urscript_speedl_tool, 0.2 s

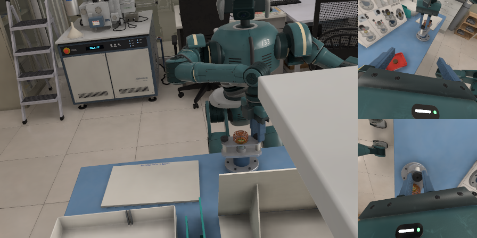R 187 603 943, 2 100 1, 43 0 -90, 24. L 466 514 1040, -81 46 -37, -39 4 92, 110. Camera 719, -5 48 87, 99 10 0

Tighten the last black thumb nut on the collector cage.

speedl(in_tool([0.006, -0.001, 0.001, 0.01, 0.00, 2.24]), a=5) # right
rq_move(209) # right
speedl(in_tool([0.000, 0.000, 0.000, 0.00, 0.00, 0.00]), a=5) # left
rq_move(0) # left
